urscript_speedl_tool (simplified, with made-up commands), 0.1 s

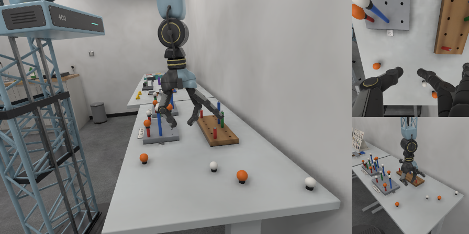R 2 234 650, 2 100 1, 100 -2 7, 35, tips 0 -30 176, 30 124 157, 0 28 178, -30 125 157. Camera 364, -3 32 95, 100 8 0

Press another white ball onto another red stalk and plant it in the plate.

speedl(in_tool([-0.192, 0.117, 0.087, 0.03, 0.01, 0.00]), a=5)
rq_move(197)
set_thumb([0.000, 0.000, 0.000])
set_index([0.000, 0.000, 0.000])
set_middle([0.000, 0.000, 0.000])
set_ring([0.000, 0.000, 0.000])
